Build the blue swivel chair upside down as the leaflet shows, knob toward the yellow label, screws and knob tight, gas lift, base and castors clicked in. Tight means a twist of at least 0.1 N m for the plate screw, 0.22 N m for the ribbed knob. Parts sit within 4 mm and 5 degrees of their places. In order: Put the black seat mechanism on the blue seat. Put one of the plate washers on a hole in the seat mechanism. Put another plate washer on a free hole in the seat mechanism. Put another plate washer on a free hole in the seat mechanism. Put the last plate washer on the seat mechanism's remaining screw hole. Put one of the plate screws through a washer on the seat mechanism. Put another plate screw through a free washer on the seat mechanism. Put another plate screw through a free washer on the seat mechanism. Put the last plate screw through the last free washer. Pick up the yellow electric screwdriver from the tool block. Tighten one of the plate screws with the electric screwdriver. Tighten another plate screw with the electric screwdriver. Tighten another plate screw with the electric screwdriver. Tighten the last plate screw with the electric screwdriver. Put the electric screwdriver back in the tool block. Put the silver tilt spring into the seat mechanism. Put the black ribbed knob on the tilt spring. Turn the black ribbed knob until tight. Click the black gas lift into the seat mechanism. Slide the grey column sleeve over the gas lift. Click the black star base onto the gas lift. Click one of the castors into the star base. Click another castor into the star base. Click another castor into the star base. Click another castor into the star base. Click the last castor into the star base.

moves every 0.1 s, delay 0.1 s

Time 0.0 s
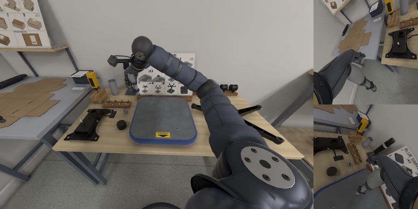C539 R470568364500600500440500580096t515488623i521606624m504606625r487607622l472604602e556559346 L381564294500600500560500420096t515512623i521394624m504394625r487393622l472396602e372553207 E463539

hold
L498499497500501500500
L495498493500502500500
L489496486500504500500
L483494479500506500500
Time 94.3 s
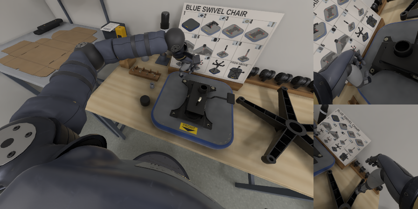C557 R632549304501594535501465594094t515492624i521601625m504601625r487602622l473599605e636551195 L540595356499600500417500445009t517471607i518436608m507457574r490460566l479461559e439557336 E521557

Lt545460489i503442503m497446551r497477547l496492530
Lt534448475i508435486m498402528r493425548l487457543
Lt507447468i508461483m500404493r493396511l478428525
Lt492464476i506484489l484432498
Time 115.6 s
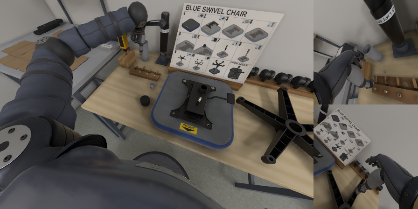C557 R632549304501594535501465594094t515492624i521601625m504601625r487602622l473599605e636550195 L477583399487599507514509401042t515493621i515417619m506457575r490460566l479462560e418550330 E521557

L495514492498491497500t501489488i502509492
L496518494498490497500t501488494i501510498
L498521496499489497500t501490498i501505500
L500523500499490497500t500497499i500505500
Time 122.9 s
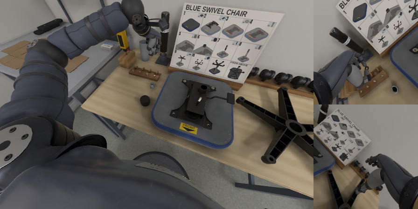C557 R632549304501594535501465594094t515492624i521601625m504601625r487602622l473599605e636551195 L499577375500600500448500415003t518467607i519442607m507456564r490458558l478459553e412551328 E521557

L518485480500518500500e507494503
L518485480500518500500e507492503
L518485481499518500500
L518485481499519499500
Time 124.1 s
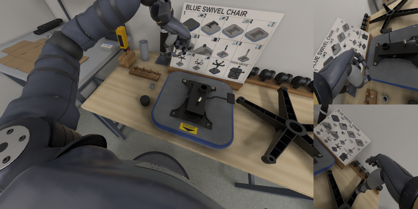C557 R632549304501594535501465594094t515492624i521601625m504601625r487602622l473599605e636551195 L522564348500600500402500481003t518467607i519442607m507456564r490458558l478459553e426547333 E521557

L516506474499518500500
L515507475499518499500e514503503
L515507475500518499500
L515506474500518500500
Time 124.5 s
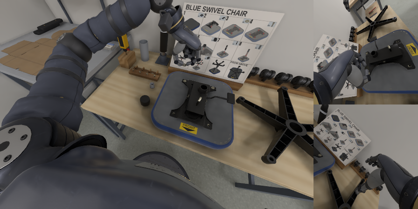C557 R632549304501594535501465594094t515492624i521601625m504601625r487602622l473599605e636551195 L529567337500600500400500509003t518467607i519442607m507456564r490458558l478459553e432549335 E521557

L516506474500519500500
L516506474500519500500
L516506474500518500500
L516506474499518500500
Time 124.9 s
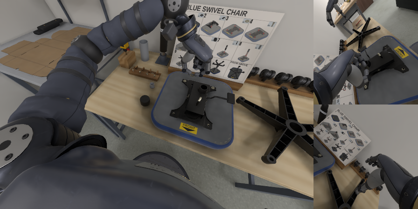C557 R632549304501594535501465594094t515492624i521601625m504601625r487602622l473599605e636551195 L536569325500600500407500537003t518467607i519442607m507456564r490458558l478459553e441551337 E521557

L516507475499518500500
L516507475500518500500
L515506474500518500500
L515506474500518500500
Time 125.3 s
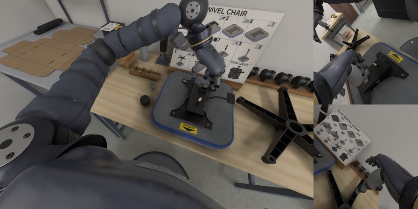C557 R632549304501594535501465594094t515492624i521601625m504601625r487602622l473599605e636551195 L543572314500600500420500560003t518467607i519442607m507456564r490458558l478459553e452554337 E521557

L516506474500518499500
L516507474500518500500e527502496
L515507475500518500500
L514509477500518500500
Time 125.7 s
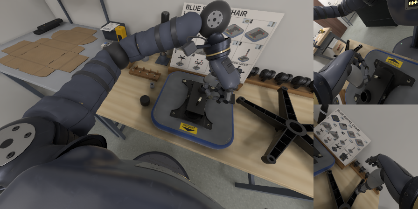C557 R632549304501594535501465594094t515492624i521601625m504601625r487602622l473599605e636551195 L550575303500600500440500580003t518467607i519442607m507456564r490458558l478459553e464556336 E521557

L512513479500519500500
L509517482500519500500
L506521485500518500500
L503526489500517500500
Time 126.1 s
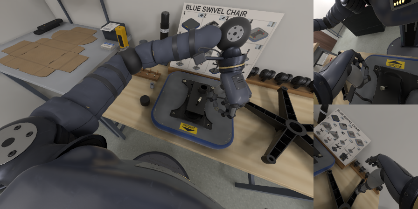C557 R632549304501594535501465594094t515492624i521601625m504601625r487602622l473599605e636551195 L555582294500600500465500594003t518467607i519442607m507456564r490458558l478459553e476558333 E521557

L502528491500517500500
L501527493500515500500
L501524494500512500500e508508495
L501519496500508500500
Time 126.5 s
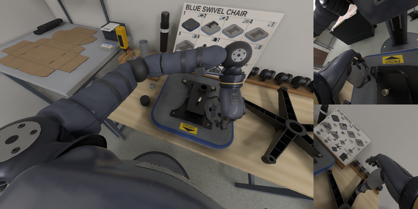C557 R632549304501594535501465594094t515492624i521601625m504601625r487602622l473599605e636551195 L556593291500600500488500599003t518467607i519442607m507456564r490458558l478459553e482565330 E521557

L500512497500505499500
L500507499
hold
hold
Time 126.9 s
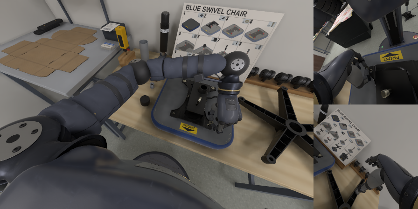C557 R632549304501594535501465594094t515492624i521601625m504601625r487602622l473599605e636551195 L556598290500600500494500600003t518467607i519442607m507456564r490458558l478459553e484567328 E521557

hold
hold
L499500500
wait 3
L500503500
L501506500
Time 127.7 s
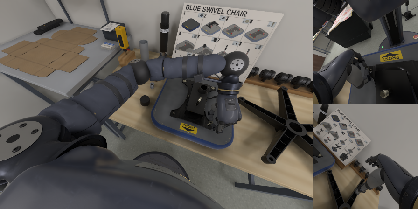C557 R632549304501594535501465594094t515492624i521601625m504601625r487602622l473599605e636551195 L556598290500600500494500600003t518467607i519442607m507456564r490458558l478459553e483567329 E521557

L501509500500500501500
L500512500
L500512500
L500510501
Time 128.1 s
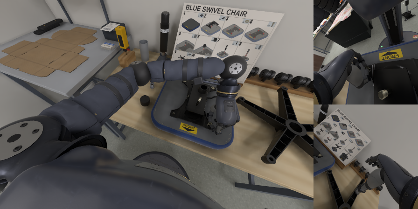C557 R632549304501594535501465594094t515492624i521601625m504601625r487602622l473599605e636551195 L556602290500600500494500600003t518467607i519442607m507456564r490458558l478459553e484569328 E521557

L500506500
L500503500
L500501500
hold
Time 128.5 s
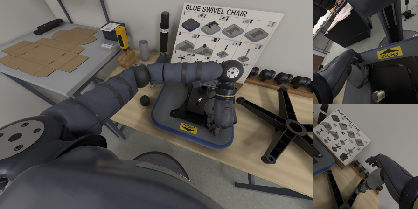C557 R632549304501594535501465594094t515492624i521601625m504601625r487602622l473599605e636551195 L557605290500600500494500600003t518467607i519442607m507456564r490458558l478459553e483571328 E521557

hold
Lt499498499i500502500
Lt499500500i500501500
Lt500502500i500498500
Lt501504501i500497500
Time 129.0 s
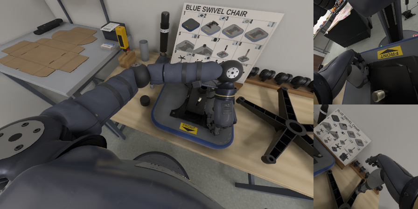C557 R632549304501594535501465594094t515492624i521601625m504601625r487602622l473599605e636551195 L557605290500600500494500600003t517467607i518442608m507456564r490458558l478459553e483571328 E521557

Lt501503500i500495500m500500502r500500501l500500501
Lt500502500i499496500m500501505r500501504
Lm500501505r500501504l500500502
Lm500501505r500501504
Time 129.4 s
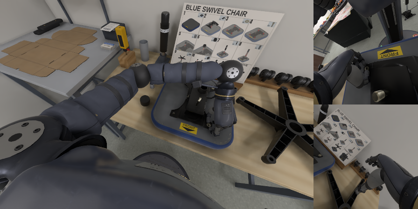C557 R632549304501594535501465594094t515492624i521601625m504601625r487602622l473599605e636551195 L557605290500600500494500600009t518470607i518437608m507456567r490459559l478459553e483571328 E521557

Lm500500504r500500504l501502503
Lm500500504r500500502l501502503
Lr500500502l501501503
Lr500500502l500500502
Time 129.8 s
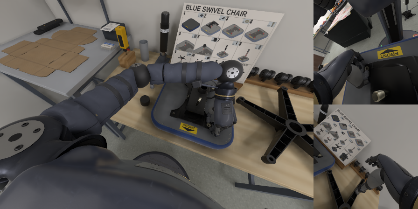C557 R632549304501594535501465594094t515492624i521601625m504601625r487602622l473599605e636551195 L557605290500600500494500600009t518471607i518436608m507457573r490460564l479461557e483571328 E521557

Lt500499500l500500502
hold
L500498500
L500494500
L500491500
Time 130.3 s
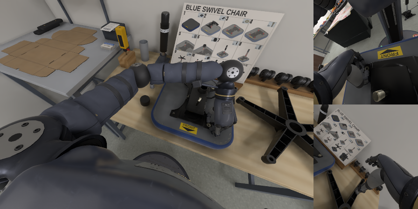C557 R632549304501594535501465594094t515492624i521601625m504601625r487602622l473599605e636551195 L557605290500600500494500600008t518470607i518436608m507457574r490460566l479461559e483571328 E521557

L499487500
L499481500
L500474500
L500468499
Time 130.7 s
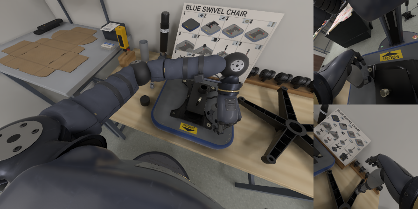C557 R632549304501594535501465594094t515492624i521601625m504601625r487602622l473599605e636551195 L556598290500600500494500600008t518470607i518436608m507457574r490460566l479461559e484568328 E521557

L500467500e504479502
L500469500e503472503
L500474500e501472503
L500482500e499481502
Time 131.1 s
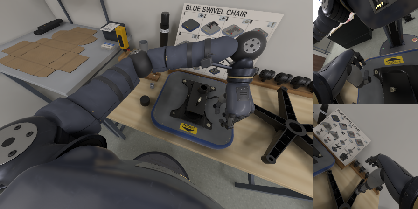C557 R632549304501594535501465594094t515492624i521601625m504601625r487602622l473599605e636550195 L557584290500600500494500600008t518470607i518436608m507457574r490460566l479461559e486559329 E521557

L500489500e501492500
Le500498500
hold
hold
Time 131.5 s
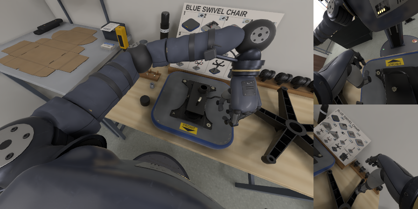C557 R632549304501594535501465594094t515492624i521601625m504601625r487602622l473599605e636550195 L557580290500600500494500600008t518470607i518436608m507457574r490460566l479461559e486554329 E521557

hold
R500499500 L499499500
R500496500e500495499 L499496500e500496500
R500491500e500489499 L500491500e500491500
R499486500e500485499 L500487500e501486500
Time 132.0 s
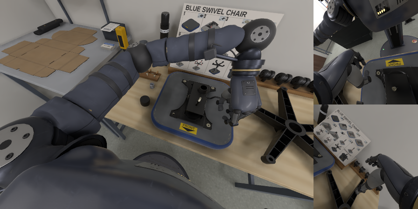C557 R632549304501594535501465594094t515492624i521601625m504601625r487602622l473599605e636551196 L556580290500600500494500600008t518470607i518436608m507457574r490460566l479461559e485554329 E521557

R499482499e500482500 L500483500e501483500
R500478500e500482502 L500478500e501480500
R500476500e501483504 L500475500e501478500
R500479500e501484503 L499478500e501480500
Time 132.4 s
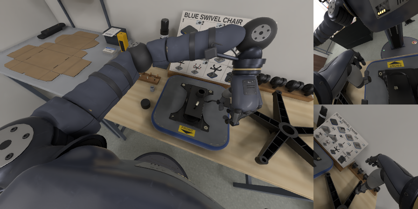C557 R632548304501594535501465594094t515492624i521601625m504601625r487602622l473599605e636551196 L557579290500600500494500600008t518470607i518436608m507457574r490460566l479461559e486554329 E521557

R500482500e500484501 L499483500e500483500
R500484500e500483500 L500484500e500484500
R499484500e500483500 L500484500e501484500
R499484500e500483499 L500485500e500484500
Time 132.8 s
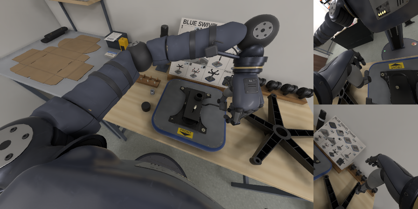C557 R632547304501594534501466594094t515492624i521601625m504601625r487602622l473599605e636552197 L557578290500600500494500600008t518470607i518436608m507457574r490460566l479461559e486553329 E521557

R500484500e500483500 L500484500e500484500
R500482500e500484501 L500482500e500483500
R500483500e500484500 L499483499e500484500
R500484500e500484499 L499485500e500484500
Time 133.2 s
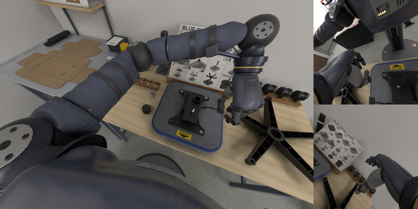C557 R632547304501594535501465594094t515492624i521601625m504601625r487602622l473599605e636551197 L557578290500600500494500600008t518470607i518436608m507457574r490460566l479461559e486553329 E521557

R500483500e500484500 L500484500e500484500
R499483500e500484500 L500483500e501483500
R499485500e500484499 L500484500e500484500
R500485500e500484499 L500485500e500485500
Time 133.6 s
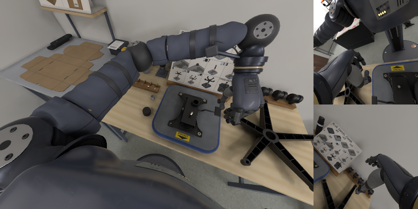C557 R632547304501594535501465594094t515492624i521601625m504601625r487602622l473599605e636551197 L557578290500600500494500600008t518470607i518436608m507457574r490460566l479461559e486553329 E521557

R500484500e500484499 L500485500e500485500
R500483500e500484501 L499483500e500484500
R500484500e500484500 L499484500e500484500
R500483500e500484500 L500483500e500483500
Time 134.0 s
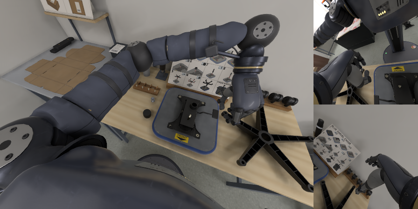C557 R632547304501594535501465594094t515492624i521601625m504601625r487602622l473599605e636551197 L556578290500600500494500600008t518470607i518436608m507457574r490460566l479461559e486553329 E521557

R499484500e500484499 L500484500e500484500
R499484500e500484500 L500484500e500484500
R500485500e500484499 L500485500e500485500
R500484500e500484500 L500484500e500484500
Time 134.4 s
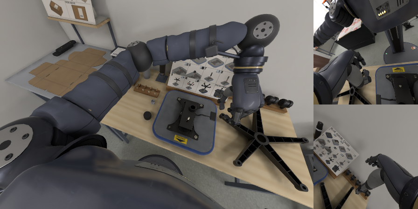C557 R632547304501594535501465594094t515492624i521601625m504601625r487602622l473599605e636551197 L557578290500600500494500600008t518470607i518436608m507457574r490460566l479461559e486553329 E521557

R500484500e500485500 L499484500e500484500
R500484500e500485500 L499484500e500484500
R500485500e500484499 L500485500e500485500
R499484500e500484499 L500485500e500485500
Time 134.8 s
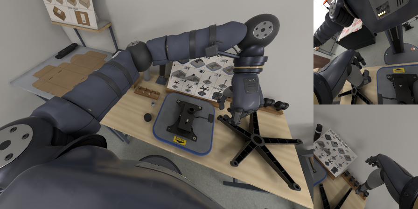C557 R632547304501594535501465594094t515492624i521601625m504601625r487602622l473599605e636551197 L556578290500600500494500600008t518470607i518436608m507457574r490460566l479461559e486553329 E521557

R499483500e500484500 L500484500e500484500
R500484500e500484500 L500484500e500484500
R500484500e500484499 L500484500e500484500
R500485499e500484499 L499485499e500484500
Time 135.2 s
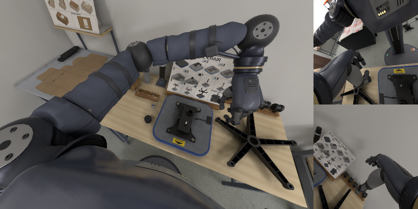C557 R632547304501594535501465594094t515492624i521601625m504601625r487602622l473599605e636551197 L557578290500600500494500600008t518470607i518436608m507457574r490460566l479461559e486553329 E521557

R500487499e500484498 L499487499e500486500
R499491500e499483496 L500491500e499488500
R499495500e499488497 L500495500
R500499500e500496499
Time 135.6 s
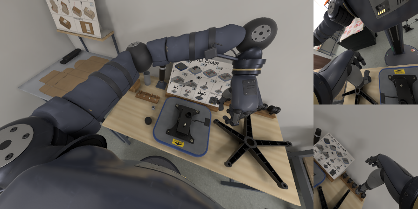C557 R632549304501594535501465594094t515492624i521601625m504601625r487602622l473599605e636551196 L557580290500600500494500600008t518470607i518436608m507457574r490460566l479461559e486554329 E521557

hold
hold
hold
hold
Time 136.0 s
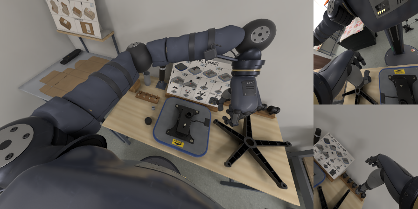C557 R632549304501594534501466594094t515492624i521601625m504601625r487602622l473599605e636550195 L556580290500600500494500600008t518470607i518436608m507457574r490460566l479461559e485553329 E521557

Lt507496502i499495503m499500503
Lt531482501i498474510m498494524r500502510l500500502
Lt544464491i500443504m497457550r498481543l498497522
Lt538450477i509432486m503404533r492432551l490466544
Lt513446467i506455481m501403505r493400520l484429531
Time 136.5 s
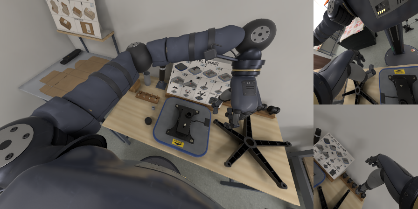C557 R632549304501594535501465594094t515492624i521601625m504601625r487602622l473599605e636550195 L557580290500600500494500600011t548454609i516404618m505450603r490461584l477462566e486553329 E521557

Lt494460473i507483489m498440482r495418487l483426504
Lt492481486i504493494m497482487r500471486
Lt493496499i501503504m498496497r501494495l498485490
Lt497511509i493530522m498526514r501515510l500498498
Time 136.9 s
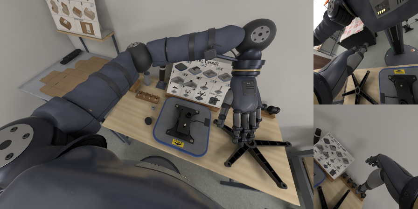C557 R632549304501594535501465594094t515492624i521601625m504601625r487602622l473599605e636550195 L557580290500600500494500600027t561399575i525359600m505354609r483362604l461385593e486553330 E521557

Lt490525513i490564529m499579510r503558513l503530513
Lt480538510i494580518m502597472r506591485l512568501
Lt468544497i499561503m503567451r506575453l516572472
Lt474532495m503523460r504535453l509544460
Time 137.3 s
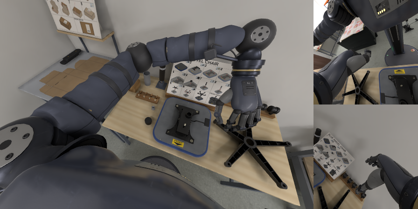C557 R632549304501594535501465594094t515492624i521601625m504601625r487602622l473599605e636550195 L557580290500600500494500600000t548422588i516419629m504433615r486426616l468418603e486553330 E521557

Lt485516494
L500500500t493504496i500503499m500501496r500501493l503501491
Lt498502498i500503499r500499496l501500495
L498502502500499500500t498502499i500503499r500499497l501499496
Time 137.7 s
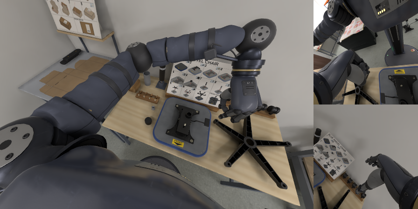C557 R632549304501594535501465594094t515492624i521601625m504601625r487602622l473599605e636550195 L557580290500600500494500600000t523453582i517449625m506456575r490461569l477462564e486553329 E521557

L496503505500496500500
L493506510500492500500l500500499
L490510515500489500500
L487514519500486500500
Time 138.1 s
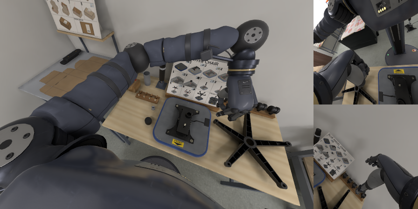C557 R632549304501594535501465594094t515492624i521601625m504601625r487602622l473599605e636550195 L555581292500600500488500599000t521456581i517453624m506456575r490460566l478461560e482555331 E521557

L485517522500483500500
L484518523499482500500
L483519524499481500500
L483519524500481500500
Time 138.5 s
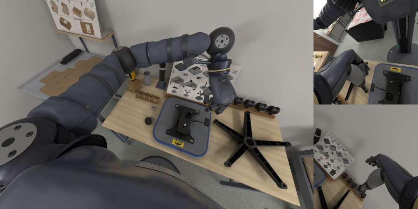C557 R632549304501594535501465594094t515492624i521601625m504601625r487602622l473599605e636550195 L549588301499600499464500593000t521456581i517453624m506456575r490460566l478461560e469560335 E521557

L484519523500481499500
L485519523500481499500e466508501
L484520524500482500500e466505500
L484520524500482500500
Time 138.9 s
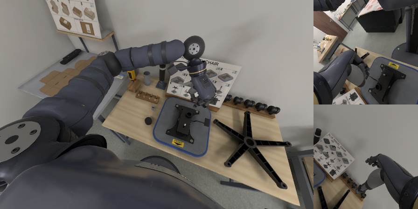C557 R632549304501594535501465594094t515492624i521601625m504601625r487602622l473599605e636550195 L542597311500600499439501579000t521456581i517453624m506456575r490460566l478461560e453565336 E521557

L485520523500481500500
L485520523500481500500
L485520523500482500500
L485520523500482500500
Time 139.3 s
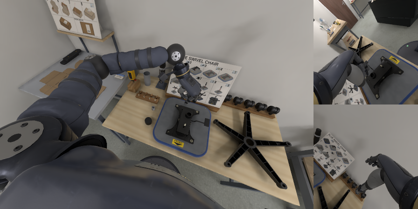C557 R632549304501594535501465594094t515492624i521601625m504601625r487602622l473599605e636550195 L535606321501600499419501559000t521456581i517453624m506456575r490460566l478461560e440568335 E521557

L485520523500481499500
L485520523500481499500
L484520523500481500500
L485519523501481500500
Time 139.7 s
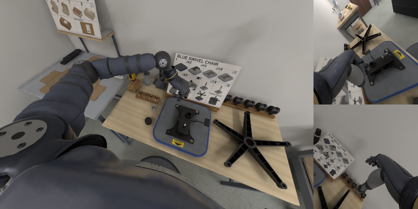C557 R632549304501594535501465594094t515492624i521601625m504601625r487602622l473599605e636550195 L529615332502600499406502534000t521456581i517453624m506456575r490460566l478461560e429571331 E521557

L486519522501482500500
L486520521500482500500e483502493
L486520520500481500500
L486519520501481499500
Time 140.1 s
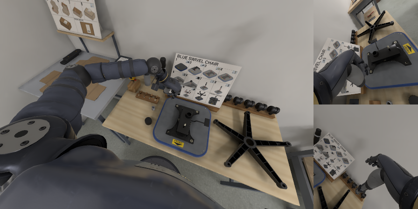C557 R632549304501594535501465594094t515492624i521601625m504601625r487602622l473599605e636550195 L522624341502600499400502507000t521456581i517453624m506456575r490460566l478461560e421573328 E521557

L486519519501481499500
L486519519500481500500
L487519518500481500500
L487519519501481500500
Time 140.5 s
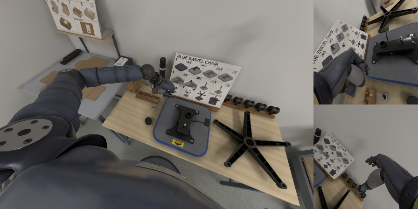C557 R632549304501594535501465594094t515492624i521601625m504601625r487602622l473599605e636550195 L517632350502600500402502478000t521456581i517453624m506456575r490460566l478461560e415576325 E521557

L487519519501482500500
L487519519500482500500
L487519519500481500500
L486521521501481500500
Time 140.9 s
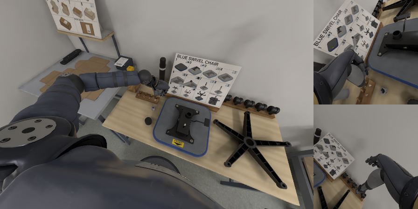C557 R632549304501594535501465594094t515492624i521601625m504601625r487602622l473599605e636550195 L511640358502600501412502452000t521456581i517453624m506456575r490460566l478461560e413580322 E521557

L484523522501481500500
L482526526501481500500
L480529530501481500500
L479532531501482500500e507513497
